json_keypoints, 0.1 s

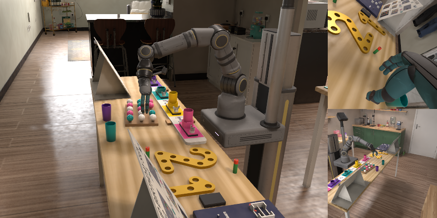R 514 159 125, -2 0 -100, 35 94 0, 50, tips 13 8 105, 18 71 105, 3 71 106. Base. Camera 781 1327 589, -26 -89 -36, -96 27 2
{"arm": {"points": [515.8, 158.5, 245.4, 501.4, 126.1, 125.5, 525.6, 191.8, 125.3], "thumb": [12.6, 8.0, 104.7], "index": [17.7, 70.7, 105.4], "middle": [3.4, 70.7, 105.7]}, "base": [0.0, 0.0, 0.000]}

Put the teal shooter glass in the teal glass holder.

{"arm": {"points": [585.2, 160.1, 244.0, 562.2, 133.7, 124.0, 608.1, 187.0, 124.0], "thumb": [12.4, 7.8, 104.6], "index": [17.7, 70.9, 105.4], "middle": [3.4, 70.9, 105.7]}}
